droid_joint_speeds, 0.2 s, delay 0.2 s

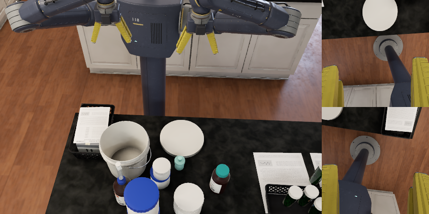R joints 116 28 -64 119 -103 139 -138, 351 -101 421, 0 0 -100, 14 -99 0, 110. L joints 125 48 -79 117 -105 142 -149, 381 242 432, 0 0 -100, 14 -99 0, 108. Camera 1308 242 1188, -64 -10 -77, -15 99 0

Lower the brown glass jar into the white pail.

[0.00, 0.00, 0.01, 0.01, 0.00, 0.00, 0.01, 0.00, -0.17, 0.10, -0.25, -0.12, -0.28, -0.23, -0.15, 0.27]
